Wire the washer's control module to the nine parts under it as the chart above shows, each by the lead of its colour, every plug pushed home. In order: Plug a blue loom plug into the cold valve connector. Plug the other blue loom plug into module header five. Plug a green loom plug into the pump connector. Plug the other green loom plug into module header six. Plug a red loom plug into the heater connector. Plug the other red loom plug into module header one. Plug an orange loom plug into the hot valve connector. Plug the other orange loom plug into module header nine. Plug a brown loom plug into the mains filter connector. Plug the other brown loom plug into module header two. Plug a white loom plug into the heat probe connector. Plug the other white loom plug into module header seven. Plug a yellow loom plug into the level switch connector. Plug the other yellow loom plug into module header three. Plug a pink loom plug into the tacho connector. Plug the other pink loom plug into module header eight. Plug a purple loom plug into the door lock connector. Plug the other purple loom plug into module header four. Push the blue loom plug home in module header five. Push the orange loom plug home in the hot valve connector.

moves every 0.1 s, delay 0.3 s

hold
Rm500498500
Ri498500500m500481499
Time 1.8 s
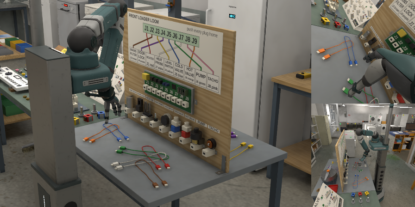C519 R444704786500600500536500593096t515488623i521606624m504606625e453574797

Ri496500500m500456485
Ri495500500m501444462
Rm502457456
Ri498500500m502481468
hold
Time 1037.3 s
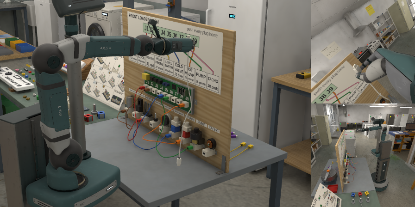C519 R529594699530518594595504469005t516532624i516560625m507545563e414587608

hold
hold
hold
B497500499
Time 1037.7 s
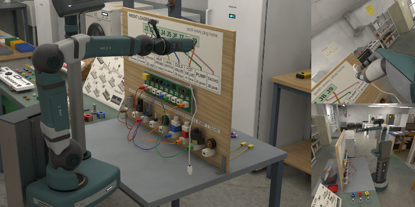C519 R529594699530518594595504469005t516532624i516560625m507545563e414587608

B492500497
B487500495
B483500493
B479500491
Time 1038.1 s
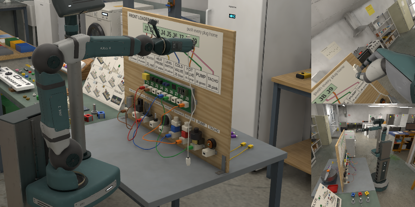C519 R529594699530518594595504469005t516532624i516560625m507545563e413587608

B475500489
B470500488
B466500487
B462501485
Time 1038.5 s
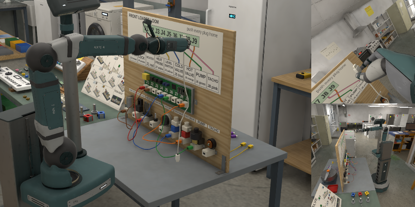C519 R524594702532518593594504467005t516532624i516560625m507545563e407587613

B458501483
B454501483
B451501482
B448501480
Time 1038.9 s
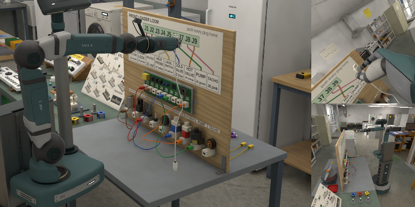C519 R516594706536518591593504463005t516532624i516560625m507545563e396587622

B445501479
B441501477
R500500500 B438502476
B436502475
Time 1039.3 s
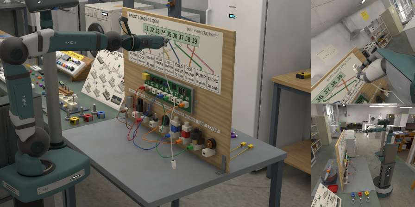C519 R503594714541518589590504458005t516532624i516560625m507545563e379587636

B434502476
B432502475
B430502474
B428502473
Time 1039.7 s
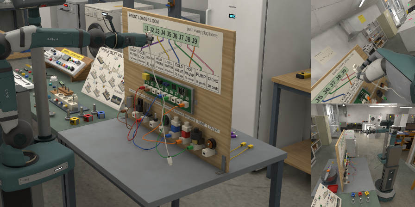C519 R489594723548518586587504451005t516532624i516560625m507545563e360587655

B427502473
B427502472
B426502472
B425502471
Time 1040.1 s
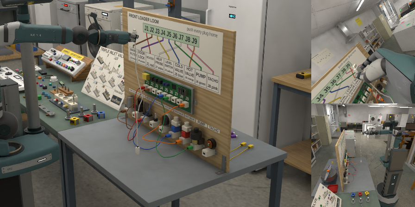C519 R473594736555518582583504444005t516532624i516560625m507545563e339587678

B424502471
B425502471
B425502471
B425502471
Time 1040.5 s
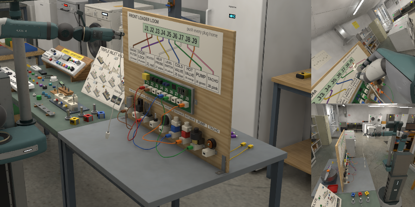C519 R458594751562518576577504437005t516532624i516560625m507545563e319587705

B426502472
B427502472
B430502473
B432502474
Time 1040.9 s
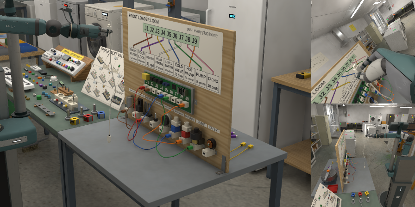C519 R446594765567518571572504431005t516532624i516560625m507545563e302587733

B434502475
B435502476
B437502476
B440502478
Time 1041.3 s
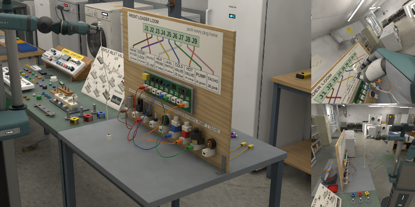C519 R433594781573518565566504425005t516532624i516560625m507545563e287587762

B443501479
B446501481
B450501481
B453501482
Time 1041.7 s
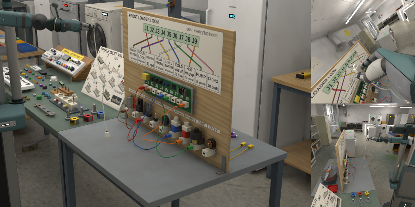C519 R423594798579518559559504420005t516532624i516560625m507545563e277587788

R500500499 B457501483
B460501485
B464501487
B468501489
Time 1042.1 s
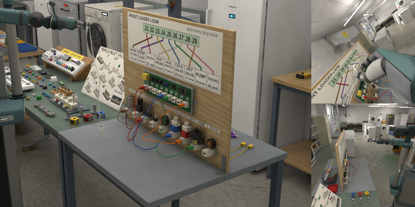C519 R417594810581518555555504417005t516532624i516560625m507545563e270587810

B473501490
B477501493
B481501495
B485500496
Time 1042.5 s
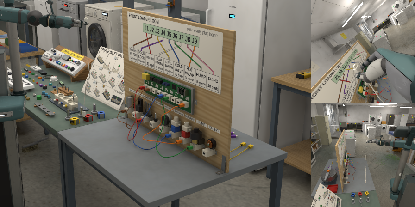C519 R412594820584518551551504414005t516532624i516560625m507545563e265587826

B490500497
B495500497
hold
hold
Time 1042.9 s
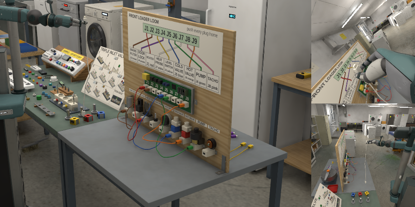C519 R410594825585518550550504413005t516532624i516560625m507545563e263587835

hold
hold
hold
hold
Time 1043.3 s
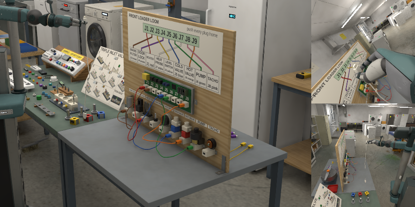C519 R410594825585518549550504413005t516532624i516560625m507545563e263587836

hold
hold
hold
hold
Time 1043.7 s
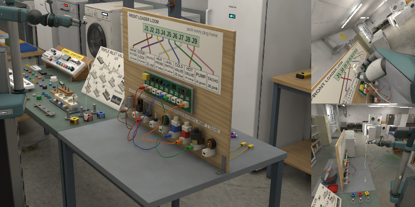C519 R410594825585518549549504413005t516532624i516560625m507545563e263587836

hold
hold
hold
hold
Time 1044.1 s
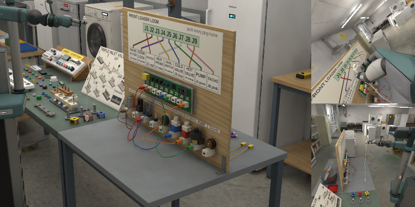C519 R410594825585518549549504413005t516532624i516560625m507545563e263587836

hold
hold
hold
hold
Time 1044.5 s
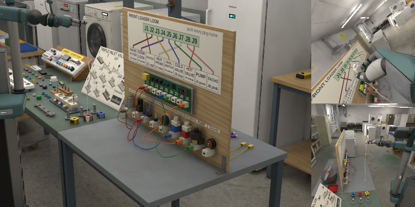C519 R410594825585518549549504413005t516532624i516560625m507545563e263587836

hold
hold
hold
hold
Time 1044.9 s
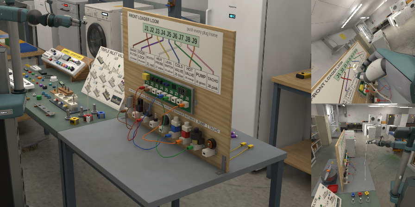C519 R410594825585518549549504413005t516532624i516560625m507545563e263587836

hold
hold
hold
hold
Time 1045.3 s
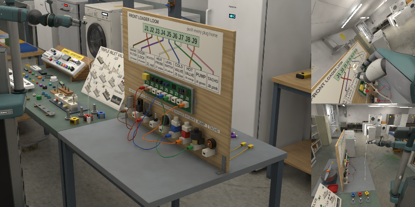C519 R410594825585518549549504413005t516532624i516560625m507545563e263587836

hold
hold
hold
hold
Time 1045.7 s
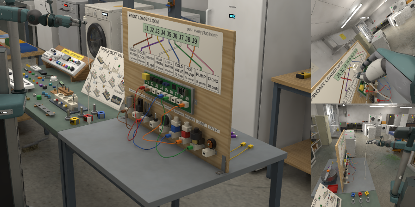C519 R410594825585518549549504413005t516532624i516560625m507545563e263587836

hold
hold
hold
hold
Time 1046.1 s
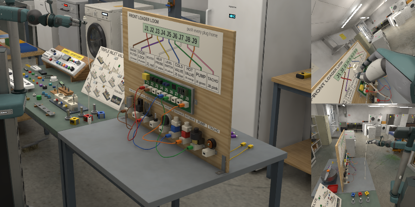C519 R410594825585518549549504413005t516532624i516560625m507545563e263587836

hold
hold
hold
hold
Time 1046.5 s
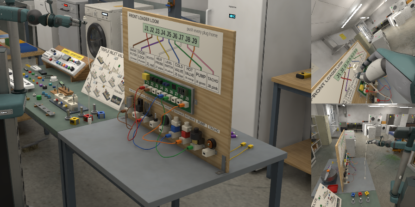C519 R410594825585518549549504413005t516532624i516560625m507545563e263587836

hold
hold
hold
hold
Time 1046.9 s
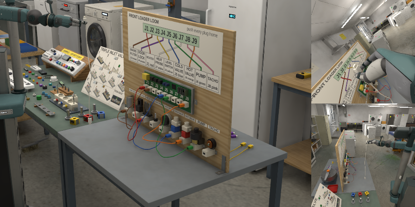C519 R410594825585518549549504413005t516532624i516560625m507545563e263587836

hold
hold
hold
hold
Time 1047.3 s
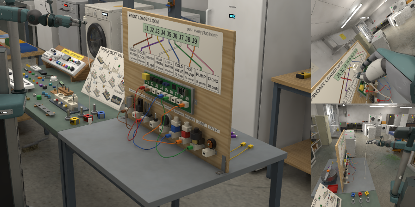C519 R410594825585518549549504413005t516532624i516560625m507545563e263587836

hold
hold
hold
R501500502
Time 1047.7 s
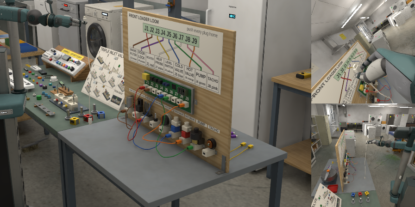C519 R410594825585518549549504413005t516532624i516560625m507545563e263587836

R503500504500499500500
R505500507500498500500
R508500510500498501500
R510501512500497501500
R511501514499497500500
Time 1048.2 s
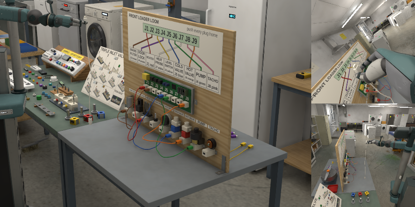C519 R411594826585518550550504413005t516532624i516560625m507545563e264587836

R512500516499496500500
R512500516500496501500
R512500516500497501500
R512501516500497501500
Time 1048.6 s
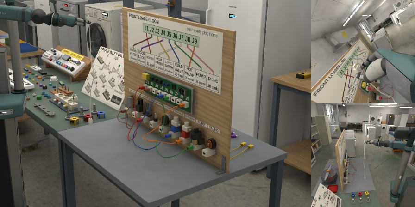C519 R415595831583519553553504415005t516532624i516560625m507545563e267587835

R512505516500497500500
R511510515499497500500
R511516515499497501500
R510521514500497501500
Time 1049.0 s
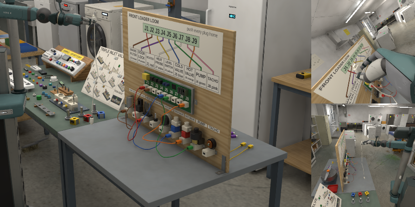C519 R420595837580521556557504418005t516532624i516560625m507545563e273587835

R509523512
R508522510500498500500
R505517507
R503512505
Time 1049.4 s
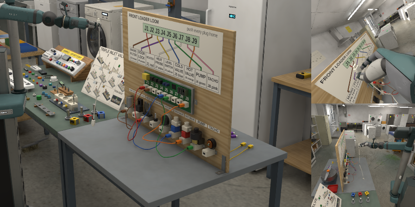C519 R425602844577522560561504421005t516532624i516560625m507545563e279587835

R501505502
hold
R499500500
hold
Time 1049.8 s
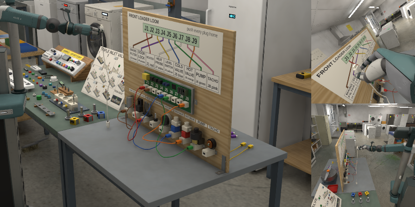C519 R428609847575522562562504422005t516532624i516560625m507545563e282587835

hold
R498501499
R491506492499501501500
R482512483499503501500
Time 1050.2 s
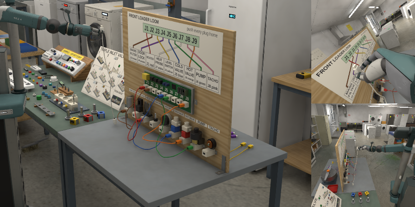C519 R428610847575522562563504422005t516532624i516560625m507545563e282587835

R473516476499504501500
R469520471498505502500
R469524470498506502500
R471527469498506502500
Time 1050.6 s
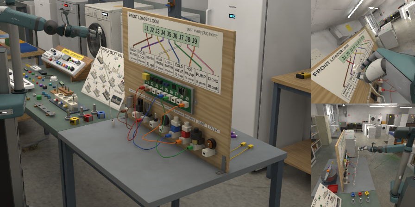C519 R424613844576523560561504421005t516532624i516560625m507545563e279587835

R477532469498506502500
R483535470499506503500
R489539471499506503500
R493541472498506503500
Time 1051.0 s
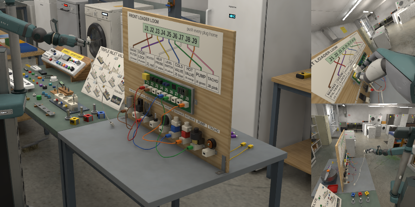C519 R411623831581527553554504416005t516532624i516560625m507545563e268587835

R497542473497505503500
R501542475496504504500
R505543476495503506500
R507543477494502507500t502517494i502485495
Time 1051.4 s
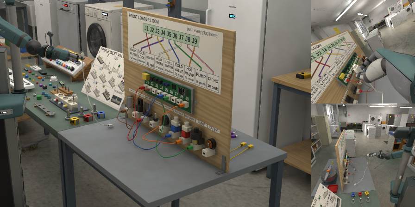C519 R405640819584531545546504411005t516532624i516560625m507545563e269587835

R509543478494502507500
R510543479494501507500
R510544481493500509500
R510545482492498510500
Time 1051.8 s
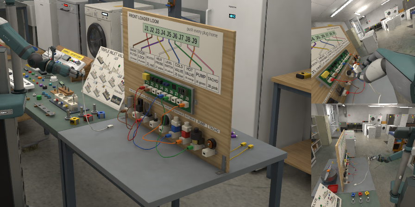C519 R407659809583540538542501409005t516532624i516560625m507545563e282587832

R511544484490497512500
R511545486490495513500
R512545488489494514500
R512546489489492515500
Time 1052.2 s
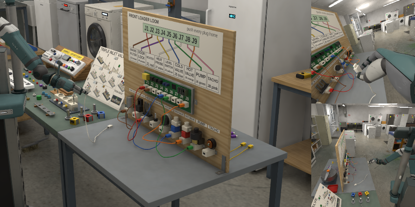C519 R411679801577555534542497409005t517533624i516561626m507545563e298591826

R512545491489491515500
R513546492489489516500
R514546494488487517500
R514545496487484517500
